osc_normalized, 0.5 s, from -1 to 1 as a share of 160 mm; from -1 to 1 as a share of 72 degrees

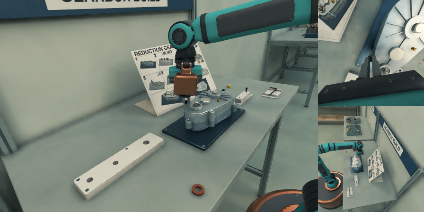R 537 106 105, 0 0 -100, -80 -59 0, 8. Camera 181 633 382, 62 -66 -42, -75 -65 -8

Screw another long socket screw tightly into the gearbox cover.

[0.000, -0.003, -0.003, 0.005, -0.001, -0.373, 1.00]
